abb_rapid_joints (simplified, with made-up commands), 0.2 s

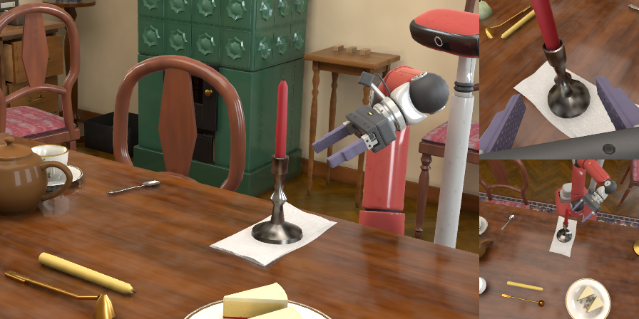R joints -6 -21 5 102 -56 83 76, 369 -116 161, 35 -79 -50, -91 -41 0, 80. Torso joints 135. Camera 1806 -10 607, -93 -18 -31, -20 98 3
MoveAbsJ [-5.7,-21.0,5.4,101.9,-56.3,83.4,75.8], v10, fine, tool0;
g_MoveTo 79.8;
Set_torso [134.6];

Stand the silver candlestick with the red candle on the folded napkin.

Stop;
